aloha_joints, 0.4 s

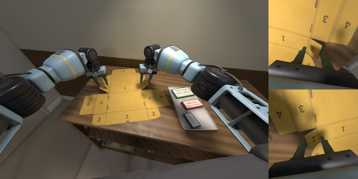R joints 110 14 -79 46 83 -88 31, 672 -146 69, 2 10 -100, -1 100 10, 49. L joints 113 14 -87 45 91 -85 31, 674 151 69, 1 -11 -99, -1 99 -11, 49. Torso joints 397. Base. Head -7 46. Camera 196 -10 482, 69 -8 -72, -12 -99 0
[1.976, 0.248, -1.512, 0.780, 1.584, -1.488, 0.538, 0.44, 1.925, 0.240, -1.378, 0.809, 1.445, -1.538, 0.541, 0.45, 0.397, 0.000, 0.000, 0.000, -0.119, 0.800]

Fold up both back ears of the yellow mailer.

[1.969, 0.165, -1.466, 0.710, 1.688, -1.431, 0.532, 0.40, 1.907, 0.159, -1.293, 0.744, 1.515, -1.488, 0.539, 0.40, 0.395, 0.000, 0.000, 0.000, -0.119, 0.800]
